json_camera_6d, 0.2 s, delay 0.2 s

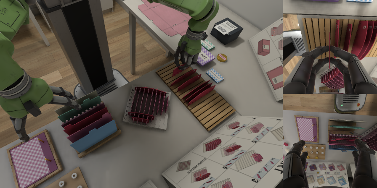R -250 62 448, -4 51 86, 78 -52 35, 126, tips 18 -74 147, 18 74 147, -18 74 147, -18 -74 147. L 188 -131 745, -8 61 79, 55 68 -48, 0, tips 19 4 146, 18 -7 146, -18 -6 146, -18 5 146. Base. Camera 654, 4 -51 -86
{"right": {"position": [-0.250, 0.062, 0.448], "rotation": [-0.623, -0.683, 0.381, 0.781, -0.520, 0.345], "gripper": 0.126, "thumb": [0.018, -0.074, 0.147], "index": [0.018, 0.074, 0.147], "middle": [-0.018, 0.074, 0.147], "ring": [-0.018, -0.074, 0.147]}, "left": {"position": [0.188, -0.131, 0.745], "rotation": [0.829, -0.398, 0.392, 0.553, 0.682, -0.478], "gripper": 0.000, "thumb": [0.019, 0.004, 0.146], "index": [0.018, -0.007, 0.146], "middle": [-0.018, -0.006, 0.146], "ring": [-0.018, 0.005, 0.146]}, "base": [0.000, 0.000, 0.000]}

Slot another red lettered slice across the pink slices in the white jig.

{"right": {"position": [-0.249, 0.062, 0.448], "rotation": [-0.623, -0.683, 0.381, 0.781, -0.520, 0.346], "gripper": 0.126, "thumb": [0.018, -0.074, 0.147], "index": [0.018, 0.074, 0.147], "middle": [-0.018, 0.074, 0.147], "ring": [-0.018, -0.074, 0.147]}, "left": {"position": [0.148, -0.119, 0.688], "rotation": [0.639, -0.587, 0.497, 0.767, 0.534, -0.356], "gripper": 0.000, "thumb": [0.019, -0.027, 0.123], "index": [0.018, 0.036, 0.110], "middle": [-0.018, 0.037, 0.110], "ring": [-0.018, -0.037, 0.111]}, "base": [0.000, 0.000, 0.000]}
